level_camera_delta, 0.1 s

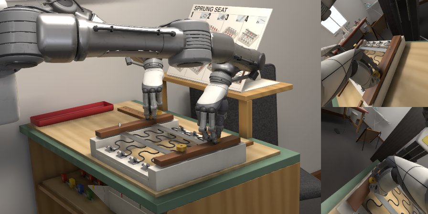R 129 483 1426, 0 100 0, -61 0 -79, 16, tips 16 35 134, 27 69 136, 6 65 134, -11 47 61. L -57 484 1687, 0 100 -1, 0 1 100, 15, tips 16 -35 133, 27 -67 136, 4 -66 135, -11 -46 60. Base. Camera 592, -1 26 96, 100 5 0

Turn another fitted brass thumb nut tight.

R499500500500554500485t503536483i495478491m500487494r500499501 L500500498501554500485t503465484i496522491m501518491r500501501 B500500500
